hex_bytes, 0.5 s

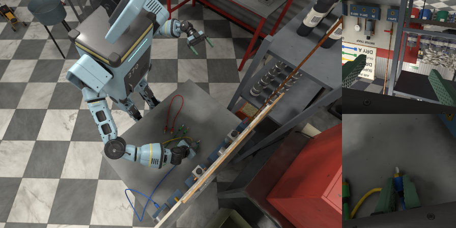R 120 1077 314, 59 64 50, 64 1 -77, 15. L 188 862 872, 52 15 -84, 85 -8 52, 110. Base. Camera 1096, -3 90 44, 100 3 0

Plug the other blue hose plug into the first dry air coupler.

804804802800800800FFF800800800800800800000800800800
